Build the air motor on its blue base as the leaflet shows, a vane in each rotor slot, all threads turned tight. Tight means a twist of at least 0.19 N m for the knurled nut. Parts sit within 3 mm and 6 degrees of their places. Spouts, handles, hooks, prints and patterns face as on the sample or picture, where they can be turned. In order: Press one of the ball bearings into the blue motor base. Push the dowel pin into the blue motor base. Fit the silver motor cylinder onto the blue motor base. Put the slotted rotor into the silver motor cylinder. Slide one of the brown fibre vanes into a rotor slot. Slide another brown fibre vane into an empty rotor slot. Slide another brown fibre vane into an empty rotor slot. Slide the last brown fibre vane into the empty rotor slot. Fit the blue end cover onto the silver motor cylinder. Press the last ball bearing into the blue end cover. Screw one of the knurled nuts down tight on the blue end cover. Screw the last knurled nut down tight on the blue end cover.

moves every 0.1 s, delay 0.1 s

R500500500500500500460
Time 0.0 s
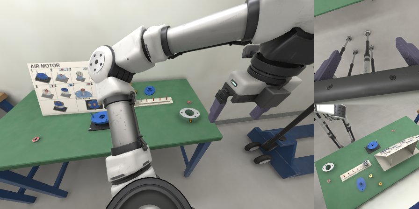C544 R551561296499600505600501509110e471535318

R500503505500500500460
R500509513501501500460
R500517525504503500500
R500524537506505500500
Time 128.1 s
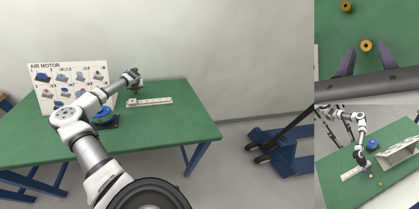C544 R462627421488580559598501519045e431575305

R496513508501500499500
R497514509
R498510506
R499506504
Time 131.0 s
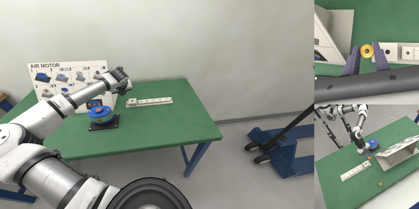C544 R446608385477579557593500538026e414562274

R482481450499493500500
R482483451499493500500
R484487454500494500500
R487494461500496500500
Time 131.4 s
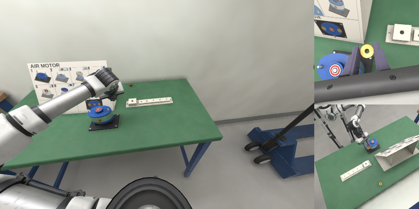C544 R439601365472579554589500546026e410558254

R490500471499497500500
R493504481
R496504489
R498504495
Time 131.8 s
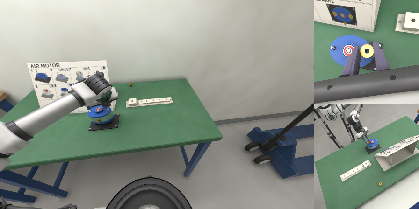C544 R436602355471580553587500548026e410558245

hold
hold
hold
R500501500
R500503500
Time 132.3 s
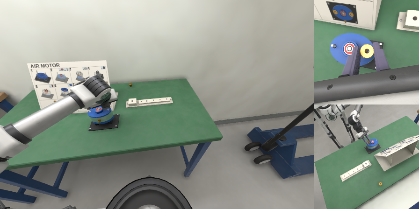C544 R436603355471580553587500548026e410559245

R500505500
R500506500
R500506500
R500506500501500499500
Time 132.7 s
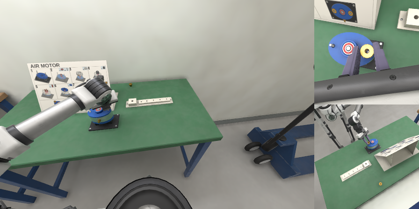C544 R436605355471580553587500548026e409560245

R500506500
R500506500500500500500
R500506500
R500500500
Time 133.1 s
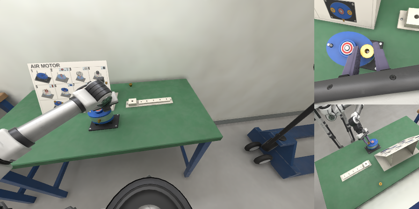C544 R436606355471579554588499548026e409561245

hold
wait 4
R500500500500500500510
hold
hold
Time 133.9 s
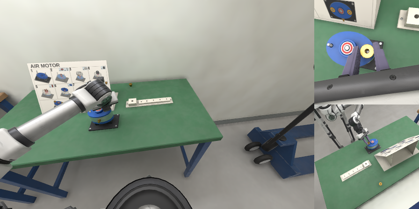C544 R436606355471580553588499548026e409561245

hold
hold
hold
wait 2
R500500500497500499500
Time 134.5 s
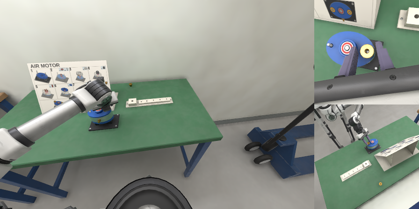C544 R436606355471580553588499548036e409561245

R500501500494500497500
R500501500490500495500
R501501500486500493500
R501501499484500491500
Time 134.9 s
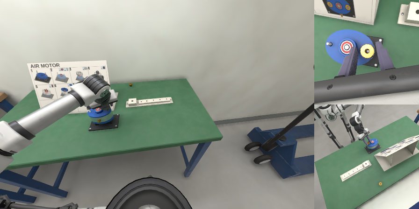C544 R436606355476588541588501548036e410559250

R501501499484500490500
R501501499484500491500
R501502499484500491500
R501502499485500492500
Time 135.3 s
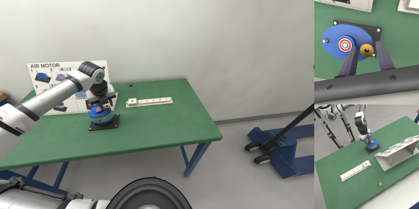C544 R436607355489598519588500548036e411557259

R501501498487500492500
R501501498490500494500
R501501499492500495500
R500501500494500497500
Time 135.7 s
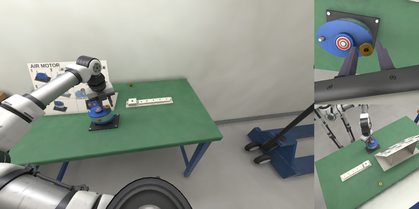C544 R436607354498600503588500548036e413557266

hold
R500500500498500500500
hold
R500500500
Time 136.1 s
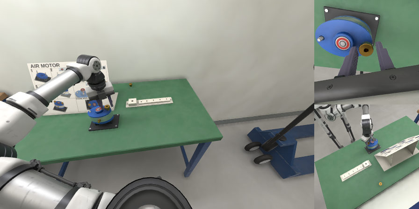C544 R436608354499600499588501548036e413557268

hold
hold
R499500499500500499464
hold
hold
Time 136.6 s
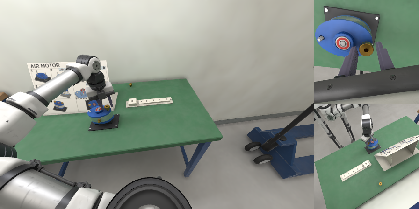C544 R436608354500600499588500548036e413557267

hold
hold
hold
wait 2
R500501500500507500500
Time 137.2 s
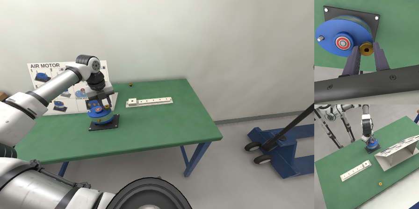C544 R436608354500600499588500548026e413557267

R500502500500516500500
R500502500500532500500
R500502500500547500500
R500502500500554499500
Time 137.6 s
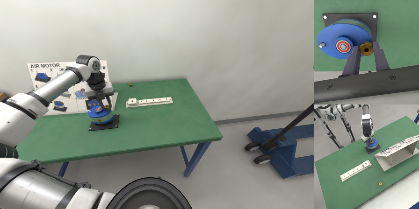C544 R436608354500600499599500517026e413560268

R500502500500555499500
R500502499500555500500
R500502499500556500500
R500502500500556500500e500502501
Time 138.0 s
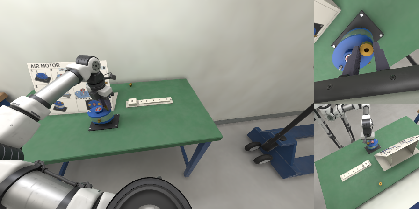C544 R436608354500600499581500441026e412564268

R500502500499556500500e501495500
R500502499499555500500
R500502499499555500500
R500502499499556499500
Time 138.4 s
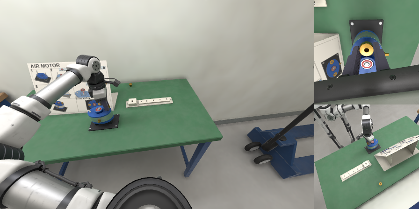C544 R436608354500600499514499401026e412564268

R500502499499556500500e501495500
R500502499500555500500
R500502499499555500500
R500502499499556500500
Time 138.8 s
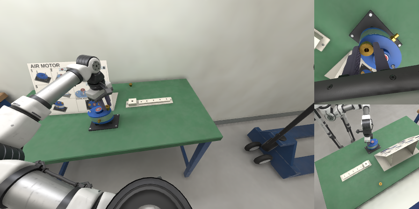C544 R436608354500600500439500421026e412564268

R500502499499556500500
R500502499499555500500
R500502499499551500500
R500502499500533500500
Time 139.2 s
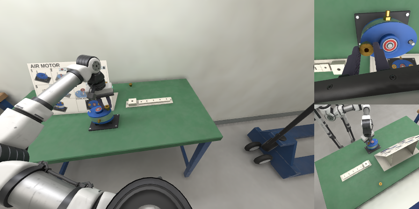C544 R436608354500600499401500489026e412567269

R500502499500513500500
hold
R500502499499501500500
hold
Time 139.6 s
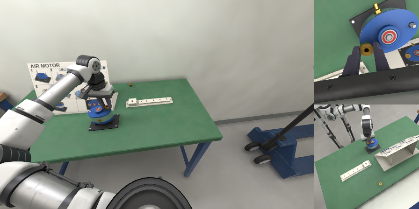C544 R436608354500600500400500508026e412567269

hold
hold
R500501499500500500510
R500500499
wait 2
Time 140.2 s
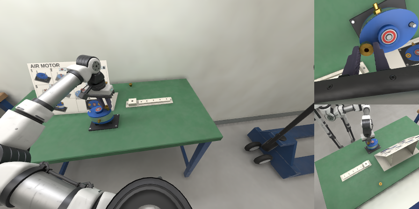C544 R436608354500600500400500509036e412567269

R500500500499496500500
R500500500499477500500
R500500500500456500500
R499500500500446500500
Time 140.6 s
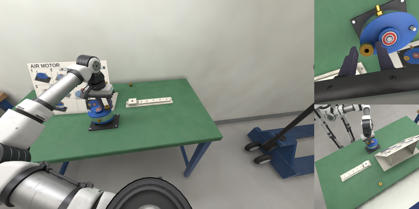C544 R436608354500600499401499487036e412566269

R500500500500444500500
R500500500500444501500
R500500500500444501500
R500500500500443500500
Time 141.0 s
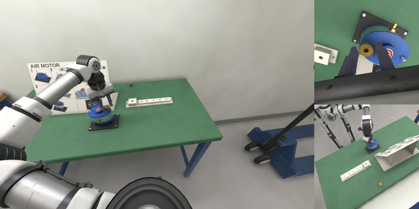C544 R436608354500600499434499425036e412563268

R500500500500443500500
R500500500501444500500
R500500500501444500500
R500500500500444500500e503486497
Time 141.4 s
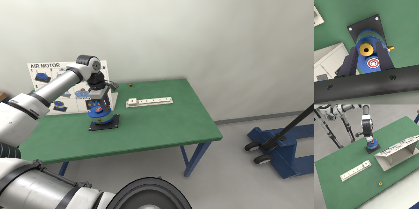C544 R436608354500600499520499402036e413558267

R500499500500444500500
R500499500500443500500
R500500500500443500500
R500500501500444500500
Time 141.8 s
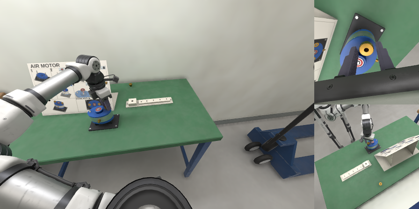C544 R436608354500600499586499448036e415552267

R500500500501444500500e501495497
R500500500501444500500e499501498
R500500500500444500500
R500500500500444500500e500501501
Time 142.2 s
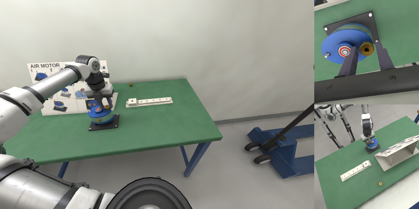C544 R436608354501600500596500527036e415550266

R500500500500443500500e499503500
R500500500500443500500e500500500
R500500500500444500500e500501501
R500500500500444500500
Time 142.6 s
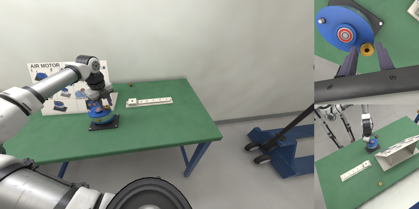C544 R436608354500600499545500589036e415551266

R500500500500444500500e501497500
R500499500500444500500e499502501
R500500500500444500500
R500501500500443500500e503492500
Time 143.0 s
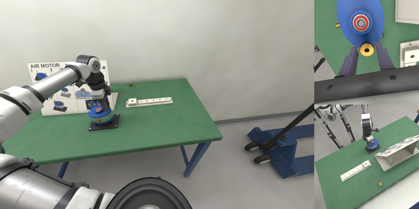C544 R436608354500600500466500594036e415550266

R500500500500447500500
R500500500500467500500
R500499500500487500500
hold
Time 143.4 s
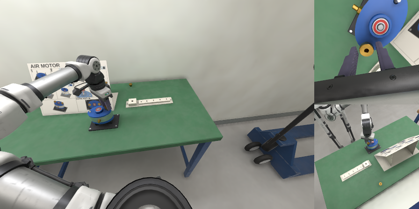C544 R436608354500600499418500558036e416546266

R500500500500500500464
hold
hold
hold
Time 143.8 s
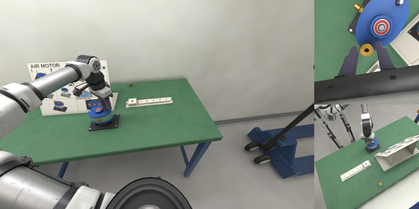C544 R436608354500600499418500557027e416546266

hold
hold
R500500500500504500500
R500500500500523500500
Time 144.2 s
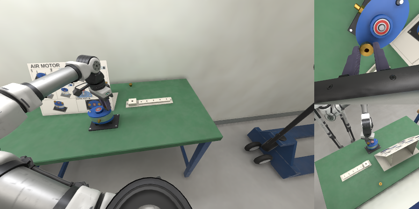C544 R436608354500600499419500559026e416546266

R500500500500544500500
R500500500500554500500
R500501500500556500500
R500501500500556500500
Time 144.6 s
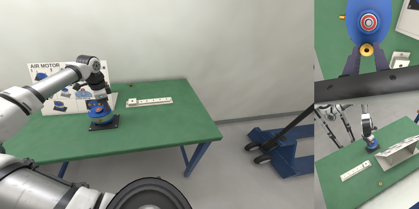C544 R436608354500600500467500594026e415550266

R500501500500556500500
R500501500500556500500e496516502
R500501499500557500500
R500501499500557500500
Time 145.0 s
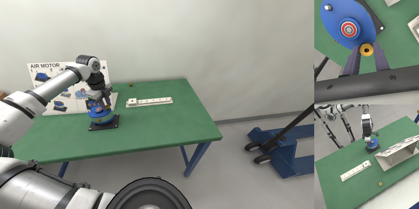C544 R436607354500600500556500583026e413557267

R500501499499556500500
R500501499499556500500
R500501499499556500500
R500501499500556500500
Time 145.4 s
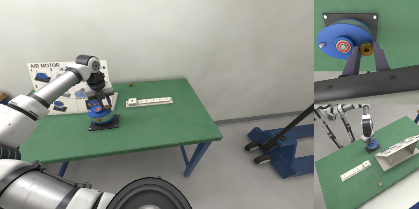C544 R436607354500600500599500516026e412561268

R500501499500556500500
R500501499499557500500e500502502
R500501499499557500500e501496501
R500501499499556500500
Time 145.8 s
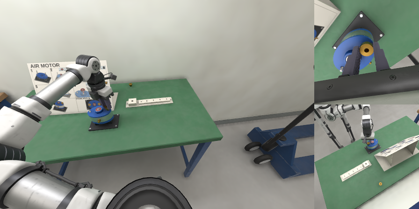C544 R436608354500600499578499438026e412563268

R499501499499556500500
R499501499499557500500e499505500
R499501499500556500500e501493499
R499501499500556500500
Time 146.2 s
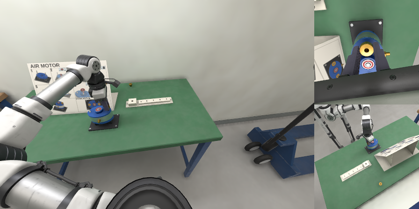C544 R436608354500600499508499400026e412563268

R499501499499556500500
R499501499499557500500
R499501499500557500500e501494499
R499501500500556500500
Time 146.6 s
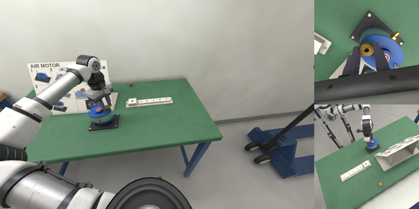C544 R436608354500600499432499427026e412563268

R499501500500556500500
R499501500500556500500
R499501500500552501500
R500501500500533501500
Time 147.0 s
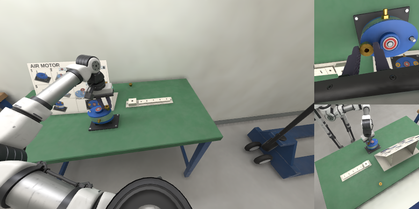C544 R436608354500600499400500497026e412565269

R500501500500513500500
hold
hold
R499501500500500500510
R499501500500500500509
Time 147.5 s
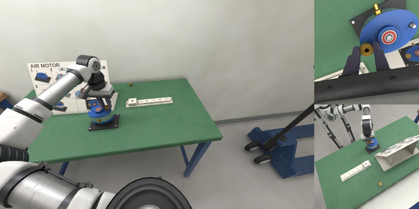C544 R436608354500600499400500509026e412566269

hold
hold
hold
R501500500
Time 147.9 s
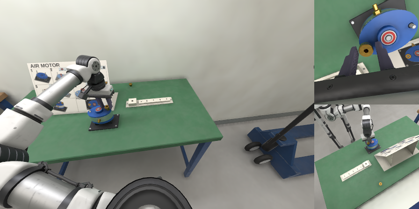C544 R436608354500600499400500509035e412566269

R501500500500496500500
R500500500500477500500
R500500500500457500500e501489497
R500499500500446500500
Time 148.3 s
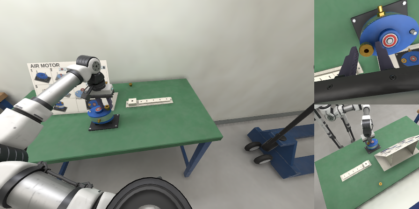C544 R436608354500600499403500477035e412564268

R500499500500444500500
R500500500500443500500
R500500500500443500500
R500500500500444500500
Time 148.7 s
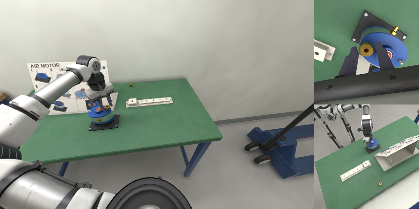C544 R436608354500600499451499413035e413560268

R500500500500444500500
R500500500500444500500
R500500500500444500500
R500499500500444500500
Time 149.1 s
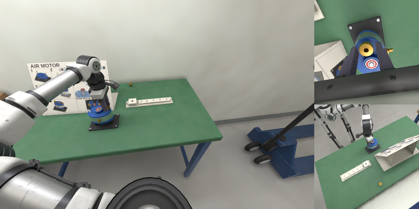C544 R436608354500600499530499404035e414555267

R500499500500443500500
R500500500500443500500
R500500500500444500500
R500500500500444500500e500500499
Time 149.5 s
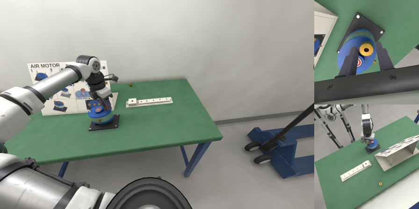C544 R436608354501600498590499457035e415549266

R500500500501444500500
R500501501500444500500e499503499
R500499500500444500500e499503500
R500500500500443500500
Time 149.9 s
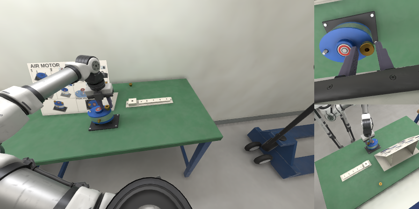C544 R436608354501600499596499527035e415550266

R499500500500443501500e499502500
R500500500500444500500
R501501501500444500500e500499500
R500500500500444500500e499503501
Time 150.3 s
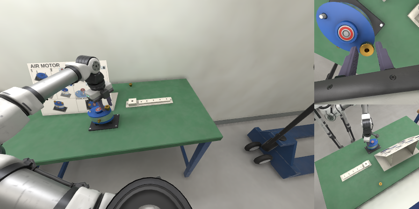C544 R436608354500600500536500593035e415550266

R500500500500444500500
R500500500500443500500e502496500
R500499500500443500500e500501501
R500500500500444500500
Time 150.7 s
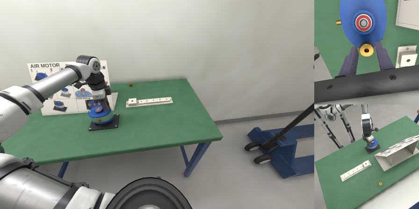C544 R436608354500600500456500590035e415550266

R499500500500448500500e502494500
R500500500500466500500
hold
R500500500
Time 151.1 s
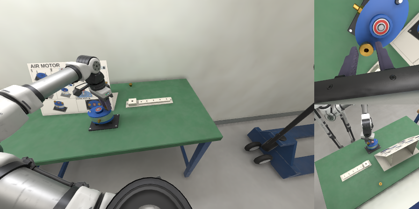C544 R436608354500600499418500557035e416548266

R500500500500500500465
hold
hold
hold
hold
